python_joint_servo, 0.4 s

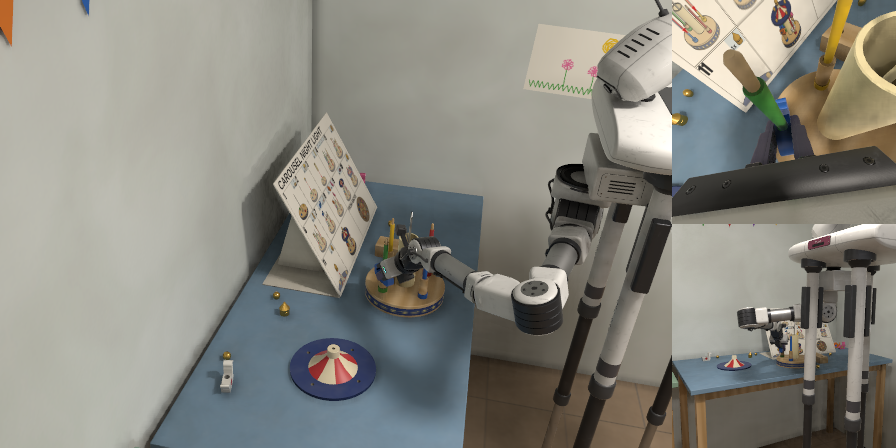R joints -80 87 106 130 110 37 -11, 687 -17 895, 48 -48 -73, -71 -71 0, 19. Torso joints 679. Base. Camera 508 1432 1912, 18 -84 -51, -97 -23 3
arm.servo_j([-1.397, 1.519, 1.853, 2.278, 1.928, 0.650, -0.196])
arm.gripper.move(0.019)
torso.move(0.679)
base.move(0.000, 0.000, 0.000)

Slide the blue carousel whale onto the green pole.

arm.servo_j([-1.397, 1.518, 1.855, 2.275, 1.927, 0.650, -0.193])
arm.gripper.move(0.000)
